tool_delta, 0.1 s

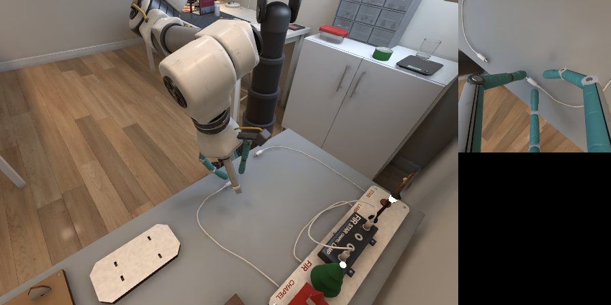R 32 413 341, 24 95 21, -67 31 -67, 34, tips 0 -23 200, 21 12 200, -20 12 200. Base. Camera 473, 3 70 72, 100 -5 0

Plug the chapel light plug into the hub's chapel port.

R477510516506499505500i500500500m500500500 B500500500
